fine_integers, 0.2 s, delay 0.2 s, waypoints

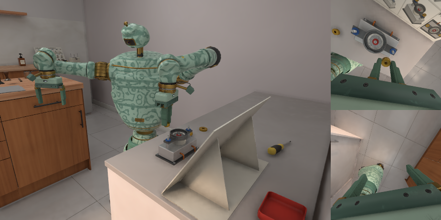R 431 -372 153, 0 0 -100, 0 -100 0, 110. L 589 208 151, 1 -1 -100, 94 -34 1, 25. Base. Camera 1318 273 447, -94 -9 -32, -10 99 2
43087,-37220,15289,31408,37,-22,11000,58903,20765,15112,25605,18005,53,2476,0,0,0

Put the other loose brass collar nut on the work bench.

43047,-37231,15318,31408,13,-12,11000,50598,16533,14745,27773,14506,20,27,-3,-7,-2
